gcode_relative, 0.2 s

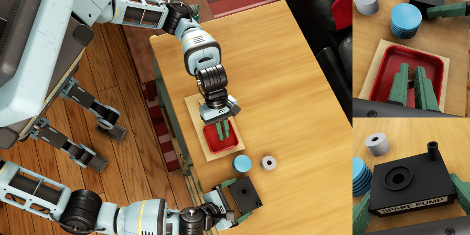R 753 36 20, 52 70 -49, 80 -60 -2, 100. L 609 182 60, 53 -42 -74, -62 -79 0, 11. Camera 564 -84 972, -12 25 -96, 87 49 2

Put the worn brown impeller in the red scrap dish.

T1 G91 G1 X0.0 Y0.1 Z0.0 A0.0 B0.0 C0.0 S85.0
T2 G91 G1 X0.0 Y0.1 Z0.0 A0.0 B0.0 C0.0 S26.7
